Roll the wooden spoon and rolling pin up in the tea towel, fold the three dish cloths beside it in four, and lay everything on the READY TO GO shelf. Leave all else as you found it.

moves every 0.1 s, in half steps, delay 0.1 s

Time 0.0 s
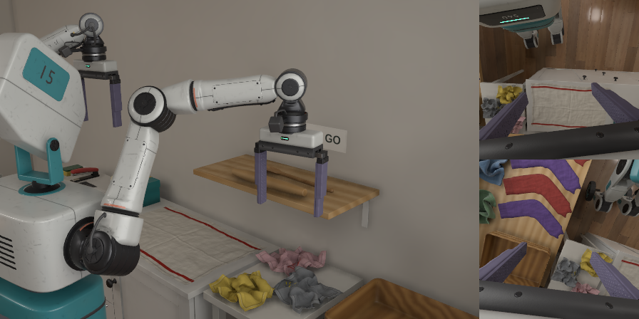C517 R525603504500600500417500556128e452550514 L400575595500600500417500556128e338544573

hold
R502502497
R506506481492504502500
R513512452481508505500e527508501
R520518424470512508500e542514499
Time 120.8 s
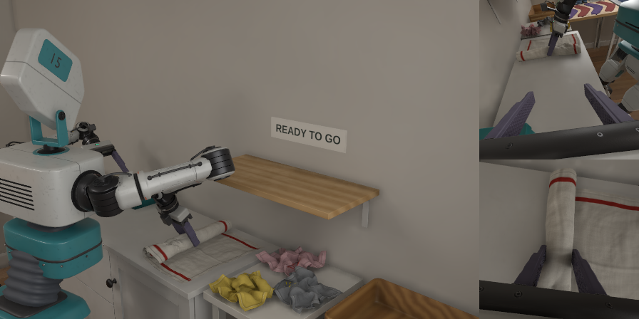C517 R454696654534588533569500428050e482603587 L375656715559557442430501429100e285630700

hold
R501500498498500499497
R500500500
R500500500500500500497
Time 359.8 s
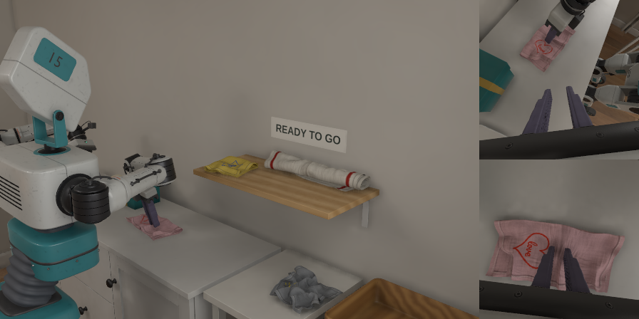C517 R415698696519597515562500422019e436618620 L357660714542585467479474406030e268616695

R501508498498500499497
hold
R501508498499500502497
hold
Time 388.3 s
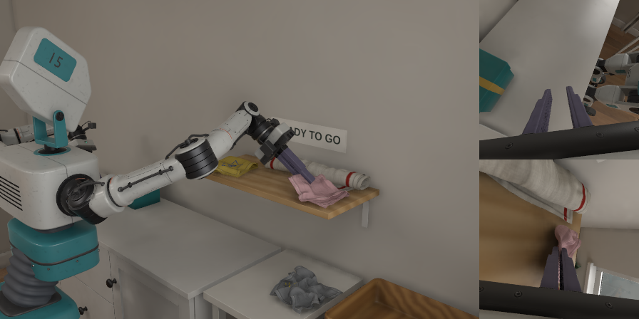C517 R547616584567566466548427452004e473584539 L357660714541585467479474406030e268617695

R458500541
R464502535
R472502528
R482500520501500503500
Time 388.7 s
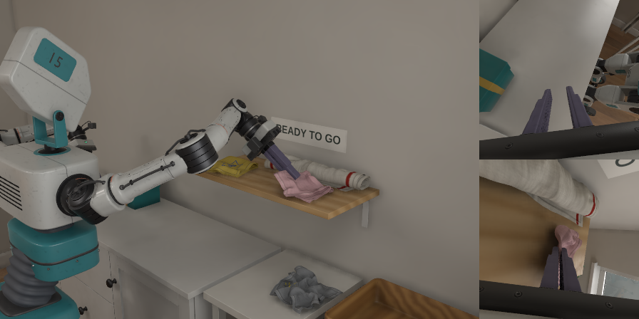C517 R538617592566567466549428451004e472583544 L357660714541585467479474406030e268617695

R491500508
hold
hold
hold
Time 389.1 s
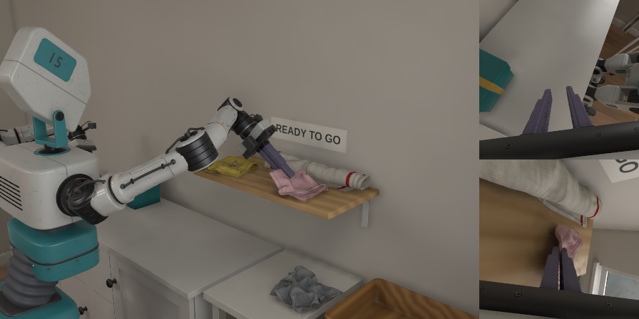C517 R535617595565568467549429451004e472582546 L357660714541585467479474406030e268617695

R493500512502498501500
R483500525503498502500e495488513
R474500538505498503500
R466502547507500504500
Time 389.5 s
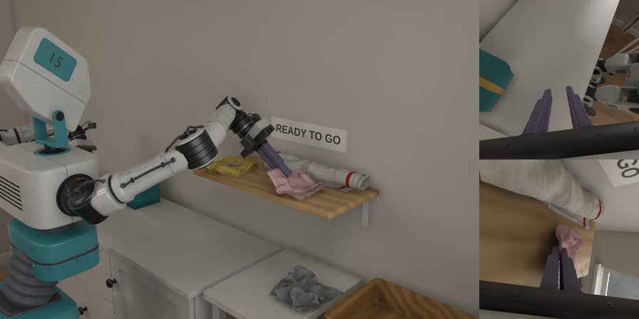C517 R533617599565569468551430450004e472581547 L357660714541585467479474406030e268617695

R462504550506500506500
R461504549508498507500
R458504550508498507500e489482528
R458508545508500507500e486478529
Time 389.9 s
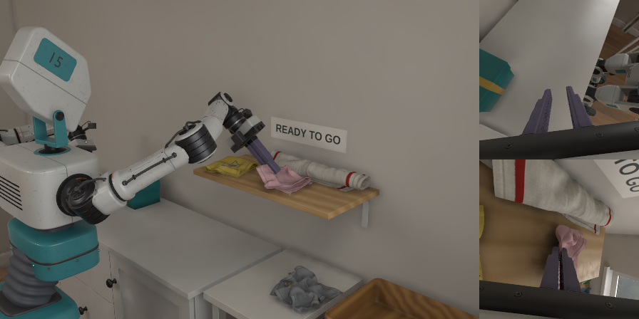C517 R525618609562574473554435446004e471579554 L357660714541585467479474406030e268617695

R466506536508500507500e489484524
R476504526506500506500e496496516
R488502514502500504500
hold
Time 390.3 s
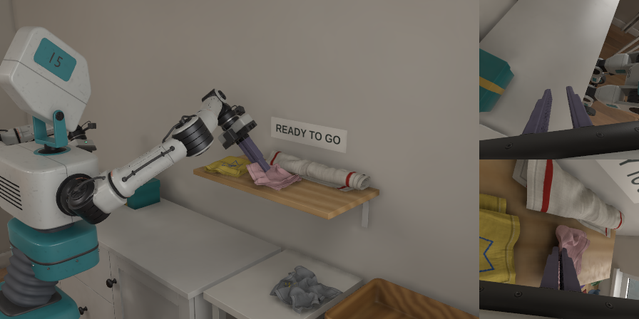C517 R518619617559577476556440444004e469576559 L357660714541585467479474406030e268616695

hold
hold
hold
R500500500500500500518
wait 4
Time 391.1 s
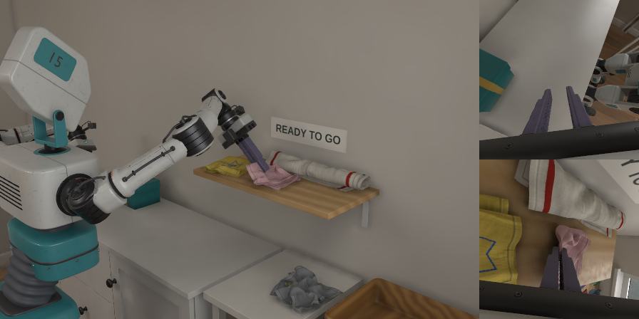C517 R518619617559577476557440444014e469576559 L357660714541585467479474406030e268616695

hold
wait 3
R490488506
R479474513e483476513
R470460515e473464515
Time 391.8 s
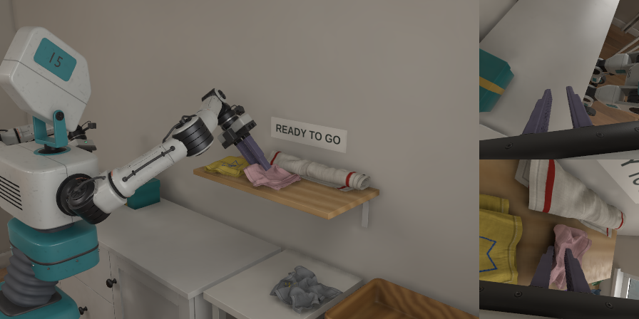C517 R517618617558578476557440444022e468576560 L357660714541585467479474406030e268616695

R469452510502500501500e470460508
R473454499511498504500e476464482
R482458487521494507500e489478450
R490462473526494510500
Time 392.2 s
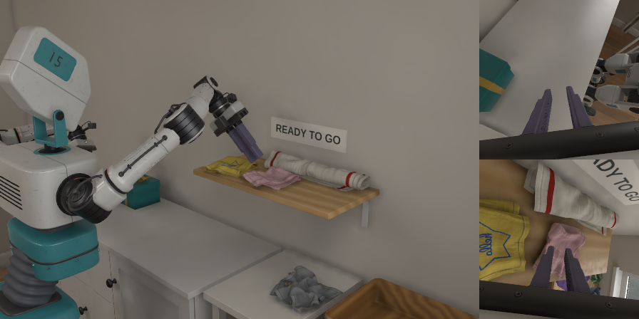C517 R511608619558579479558442442022e463568560 L357660714541585467479474406030e268616695

R494466467528492511500
R497474466525494509500
R501484470517496507500
R503492483507498504500
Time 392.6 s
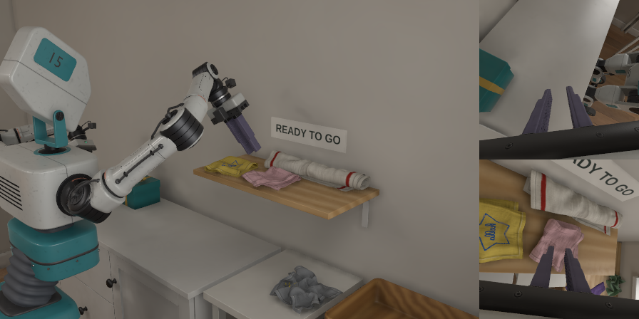C517 R509601613553585498564459435022e464569544 L357660714542585467479474406030e268616695

R501498494502500501500
hold
R500500500
R500500500500500500512
R500502496506504501500
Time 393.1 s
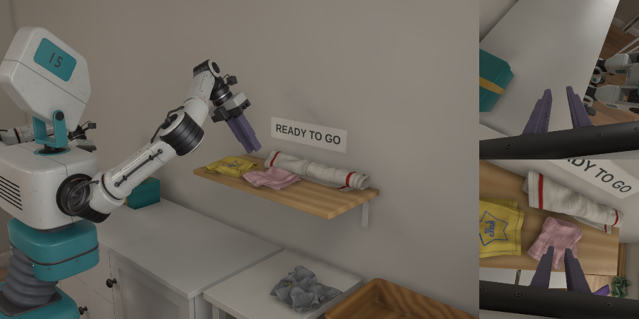C517 R509600611551586502565462434022e464570540 L357660714541585467479474406030e268616695

R501506487511508504500
R500512479518512505500
R501516478521514507500
R501520478523516508500
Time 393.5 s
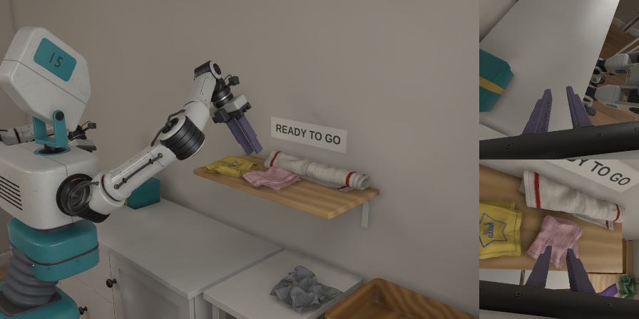C517 R510601608550587506563469428034e465572536 L357660714541585467479474406030e268616695

R500524479526516508500
R500528484526516508500
R502530488523516508500
R505534491521516507500
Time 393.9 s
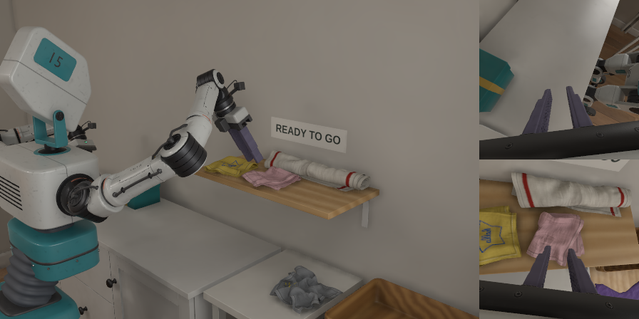C517 R510606604546587517554487417034e466579525 L357660714542585467479474406030e268616695

R506536494518512505500
R506542494510506503500
R505546496
R504542498
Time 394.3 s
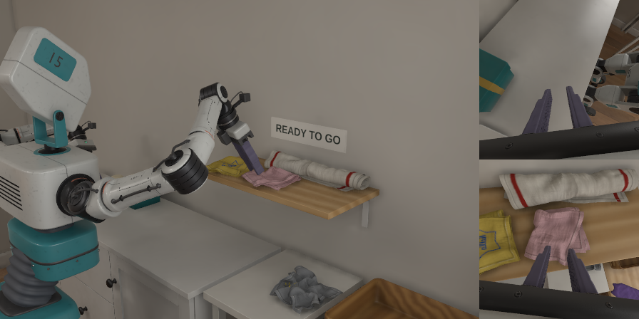C517 R511614602544586524547500412034e468587519 L357660714541585467479474406030e268616695

R501530498
R501516498
hold
hold
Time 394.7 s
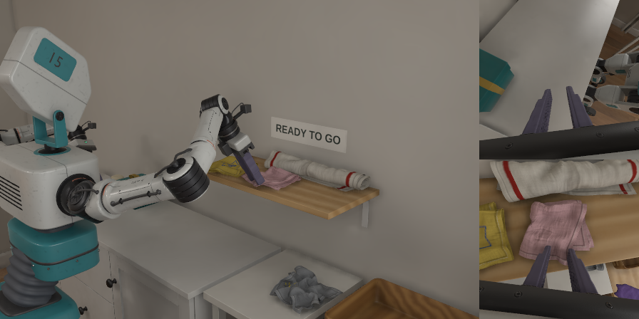C517 R511621602544586524547500412034e468591517 L357660714541585467479474406030e268616695

hold
R500502500
R500504500
R500506500
R500506500
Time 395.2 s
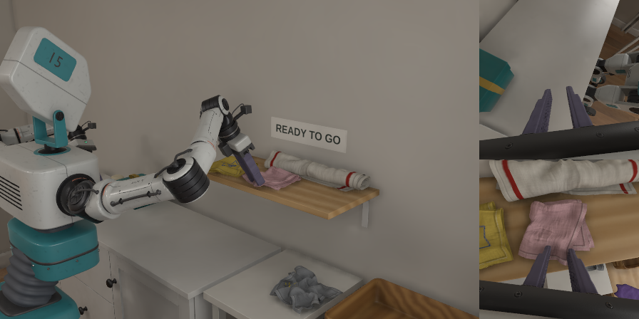C517 R511622602544587524547500412034e468591517 L357660714541585467479474406030e268616695

R498508499
hold
hold
R500508500
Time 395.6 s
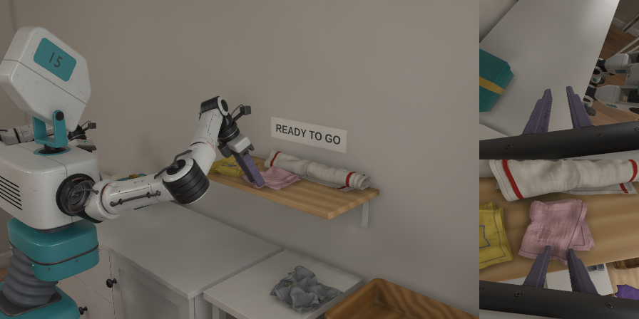C517 R511622602545586524547500412034e468591517 L357660714542585467479474406030e268616695

hold
hold
R500508500499500502497
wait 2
R500506500499500502497
hold
R500508500499500502497
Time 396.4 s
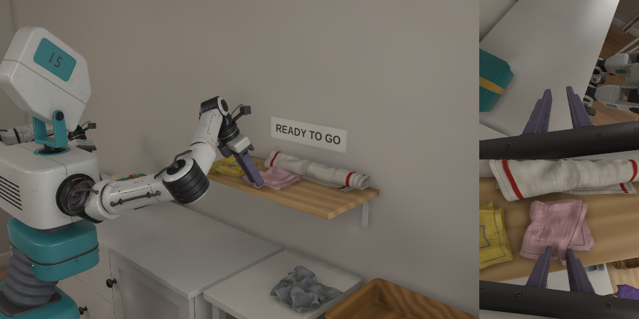C517 R511622602545586524547500412029e468591517 L357660714542585467479474406030e268616695

hold
R500506500499500502497
hold
R501506498499500502497
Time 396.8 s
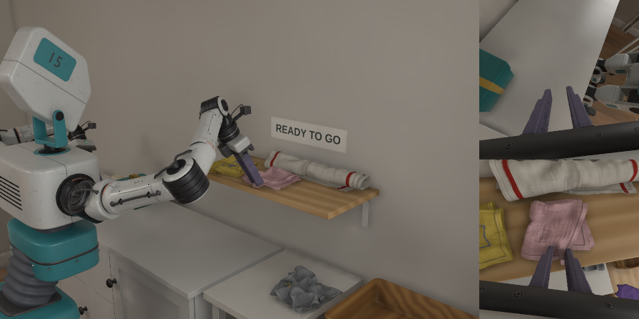C517 R511622602544586524547500412023e468591517 L357660714542585467479474406030e268616695

hold
R500508500500500500497
hold
R500508500497500501497
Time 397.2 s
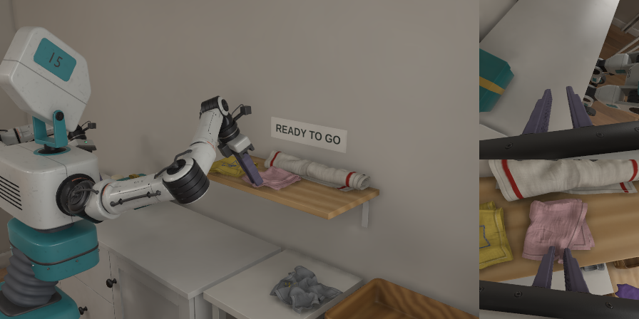C517 R511622602545586524547500412018e468591517 L357660714542585467479474406030e268616695

hold
R503508499499500502497
hold
R501508498499500502497
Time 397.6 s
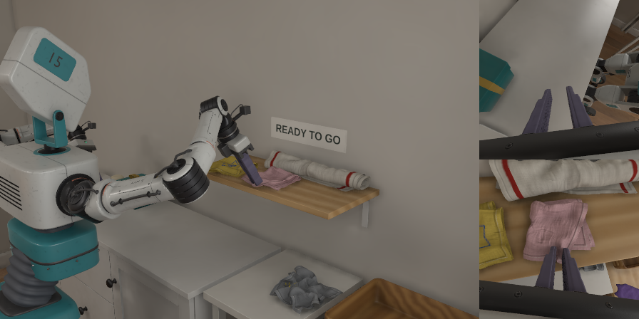C517 R511622602545586523547500412013e468591517 L357660714542585467479474406030e268616695

hold
R500508500499500502497
hold
R500508500499500502497
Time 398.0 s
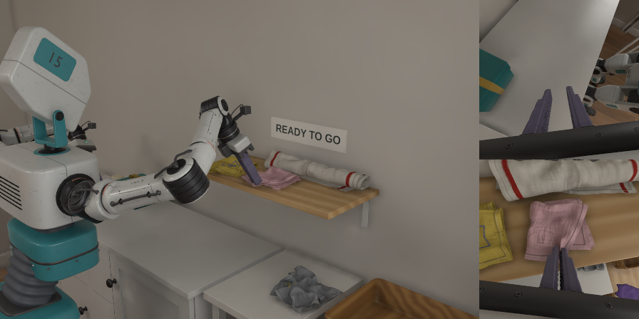C517 R511622602545586524547500412005e468591517 L357660714542585467479474406030e268616695

hold
hold
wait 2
R500508500500498500507
hold
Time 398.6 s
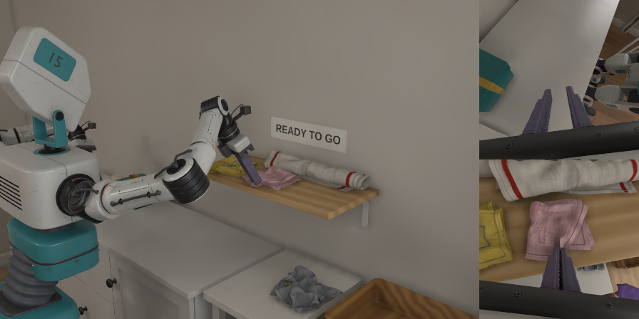C517 R511622602545586524547500412003e468591517 L357660714542585467479474406030e268616695

R501508498499500502500
hold
R502508501499500502507
hold
hold
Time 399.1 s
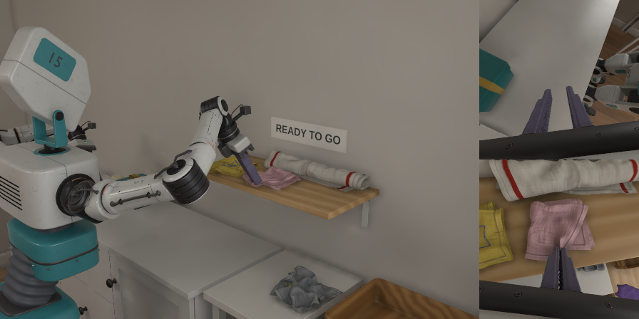C517 R511622602545586524547500412003e468591517 L357660714542585467479474406030e268616695

R505496499
R509490496
R515488495499494502500
R520486493497486501500
R527490490496478502500
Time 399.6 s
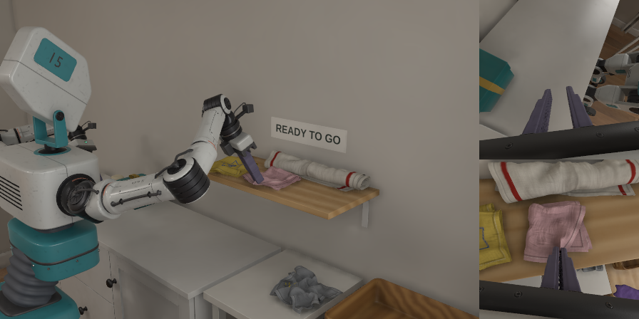C517 R513620601543587524549500413003e468591517 L357660714541585467479474406030e268617695

R532496488498474503500
R535500488498478503500
R533502487499484502500
R525504489
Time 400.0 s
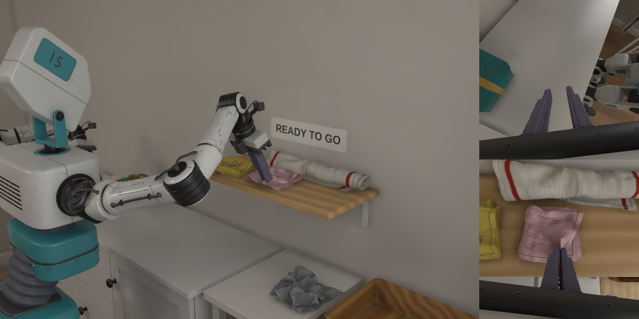C517 R520619598536588529563500422003e469592516 L357660714541585467479474406030e268616695

R517506491
R507504495498500499500
hold
R500500500
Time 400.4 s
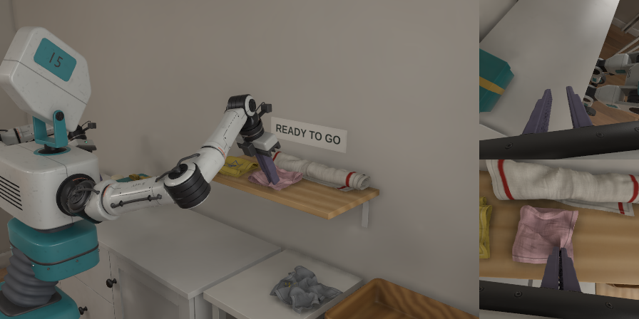C517 R523620596535589530565500424003e469594516 L357660714541585467479474406030e268616695

hold
R500500500500498500525
R501500498
R504500498
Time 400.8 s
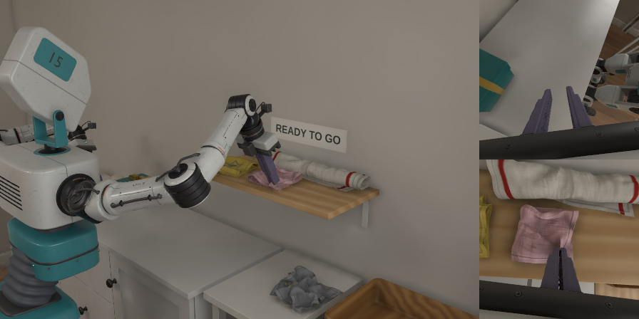C517 R523620596535589530566499425003e469593516 L357660714541585467479474406030e268616695

R505500496
R506500494
R506500494
R506500494
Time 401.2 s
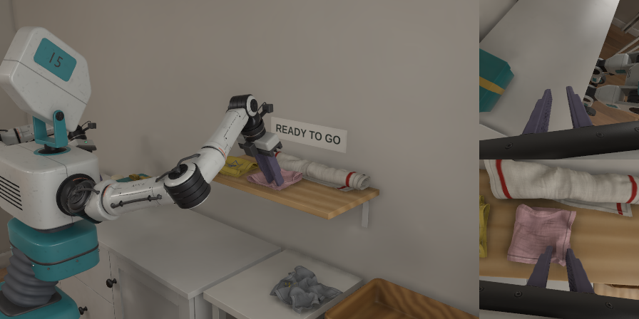C517 R524620595535589530566499425028e469594516 L357660714541585467479474406030e268616695

R505502496
R504502498
hold
hold
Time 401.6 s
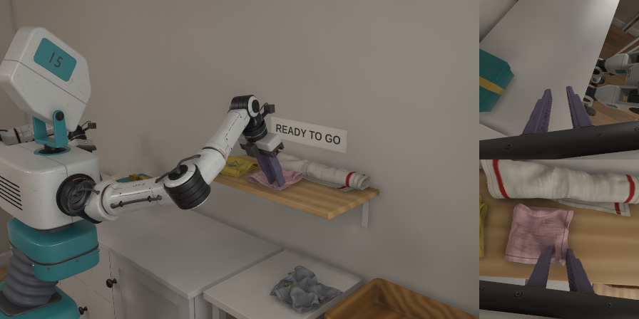C517 R525620595535589530566499425028e469594516 L357660714541585467479474406030e268616695

hold
R498484499
R498468496
R494454494
R490446490500502500500
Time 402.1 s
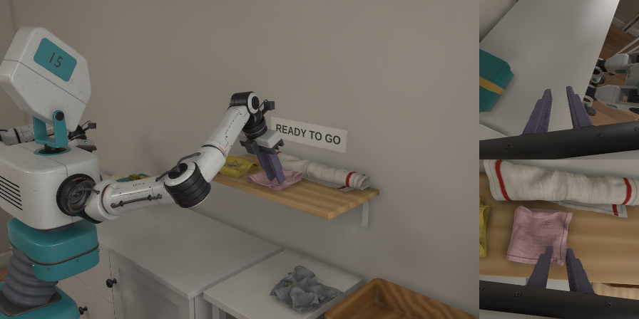C517 R525617594535589530566499425028e469593516 L357660714541585467479474406030e268616695

R481446485498506496500e490472501
R471454481494510494500
R469464482494510494500
R476476486496508495500
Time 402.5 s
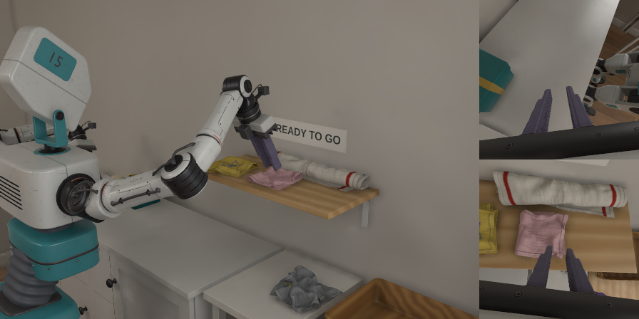C517 R521606591538588527563497422028e467588517 L357660714541585467479474406030e268616695

R486490492
R495498497498502499500
R500500500
hold
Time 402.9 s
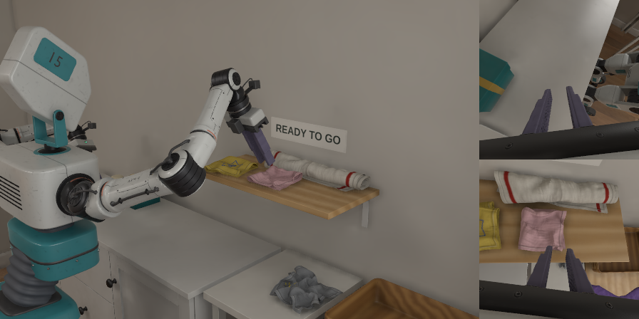C517 R517603589541588524560493420028e466587516 L357660714541585467479474406030e268616695

R499502497500500500512
R495506485501502503500
R487512470502506504500
R479522451502512504500
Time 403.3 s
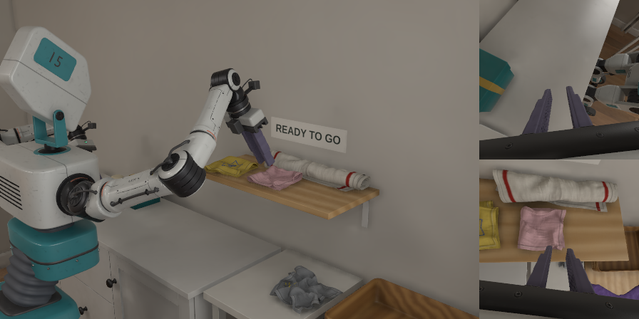C517 R517603588541588523559494419038e466587516 L357660714541585467479474406030e268616695

R476532438503516506500
R475544435504518509500
R476558440502520508500
R483570453502520504500
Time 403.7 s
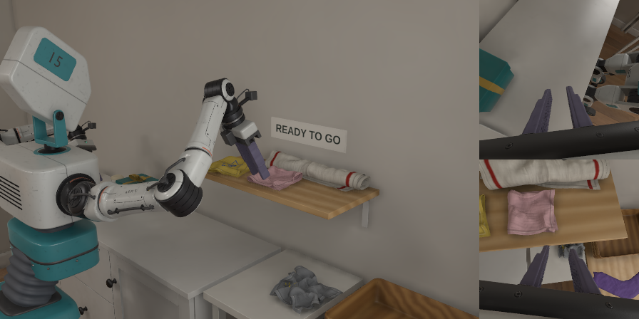C517 R512610576540589521550499413040e464597507 L357660714542585467479474406030e268616695

R488578465502518501500
R491590472501518498500
R492598477499520497500
R496600484499518497500
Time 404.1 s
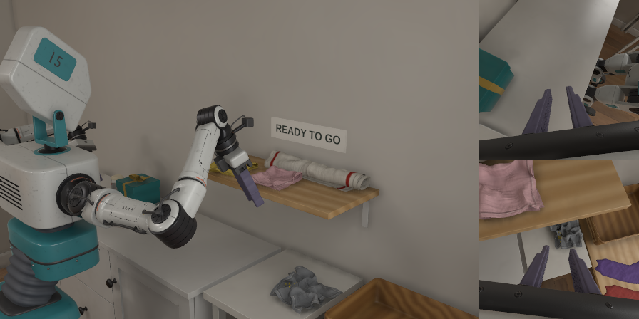C517 R509627567542589517537500407040e461612499 L357660714541585467479474406030e268616695

R499598490502516497500
R502596497503514495500
R505594503502510492500e474542481
R509592508500506491500e478534485
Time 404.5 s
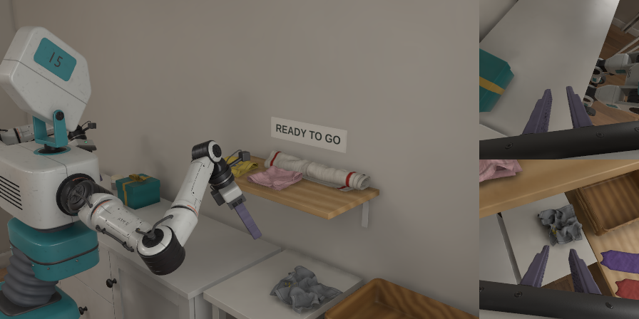C517 R509649565547587512525500403040e455623493 L357660714541585467479474406030e268616695

R514590512502506492500e482522487
R515582513502506492500e488504489
R514572512502504492500e496488495
R512554511501504494500e502482497
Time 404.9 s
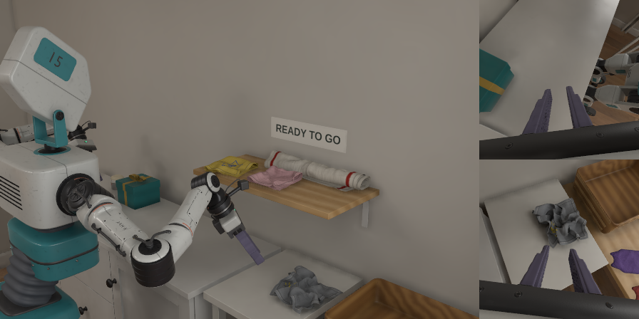C517 R511668567553584510520500402040e452628491 L357660714541585467479474406030e268616695

R510536510502502497500e507482504
R506518506
R502504501501500498500
hold
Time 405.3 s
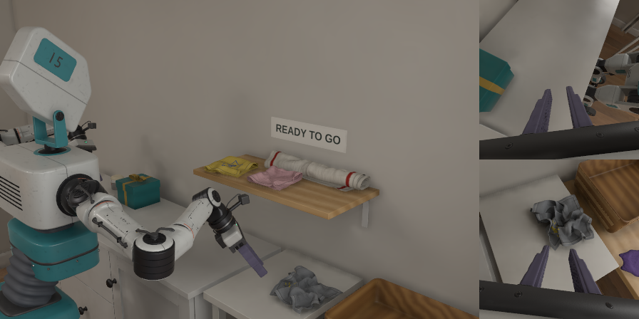C517 R513677569556582510518500402040e452624491 L357660714541585467479474406030e268617695

hold
R504506505500496500490
R511514509500494500500
R518522513499490502500
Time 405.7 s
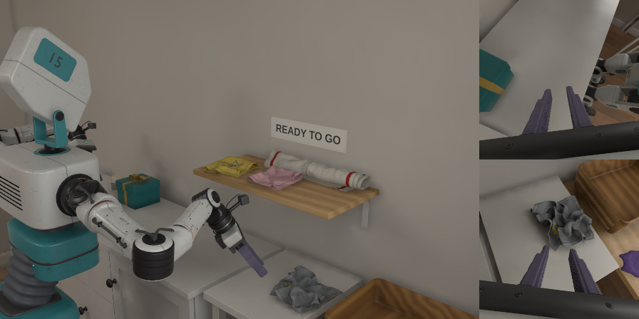C517 R514678569556582511519500402040e452625491 L357660714541585467479474406030e268617695

R523528516500486500500
R523534516500486500500
R523534513500486500500
R521532512500488500500e510486506
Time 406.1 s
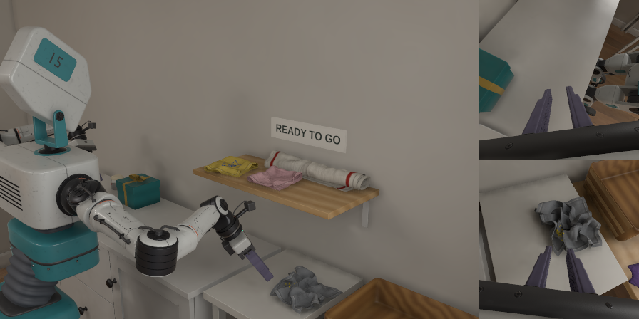C517 R518684572555582515527500404030e454623492 L357660714541585467479474406030e268617695

R519534511500490500500e513484510
R519534511
R520534509
R516528504
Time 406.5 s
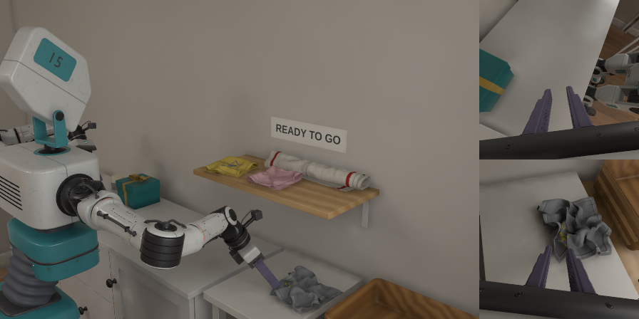C517 R523691575553582519534500406030e457620495 L357660714541585467479474406030e268617695

R510520503
R506510501
hold
R500500500
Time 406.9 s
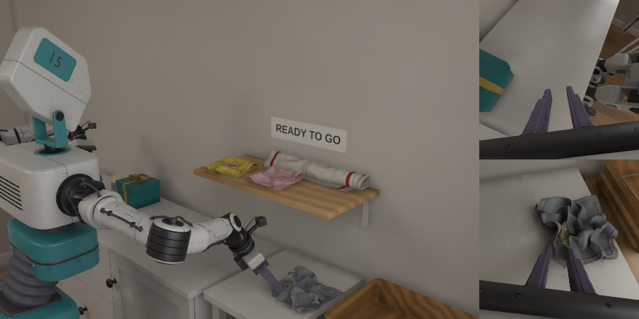C517 R525696576554582519534500406030e460619497 L357660714541585467479474406030e268617695

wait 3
R500502500
R500504500
hold
R500502500
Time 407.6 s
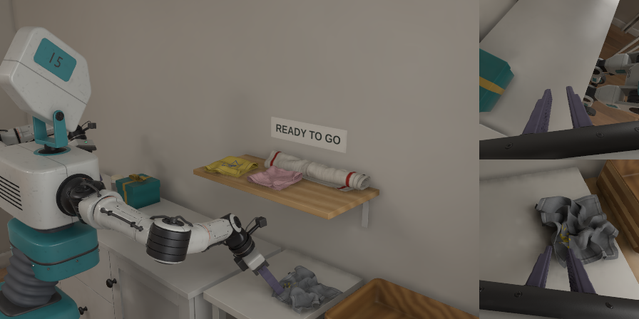C517 R525696576554582519534500406030e460619497 L357660714541585467479474406030e268617695

R500504500
hold
hold
hold
hold
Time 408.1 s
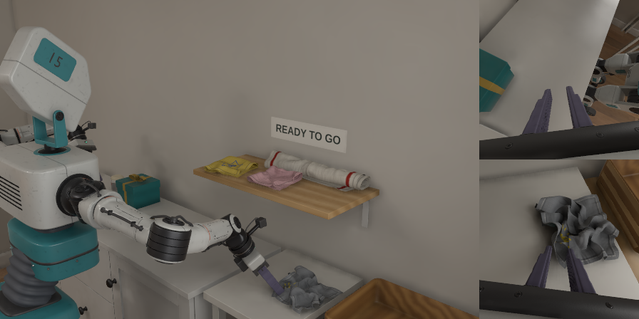C517 R525697576554582519534500406030e460619497 L357660714541585467479474406030e268617695

R500504500
R500506500
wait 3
R498506499502500501497
hold
hold
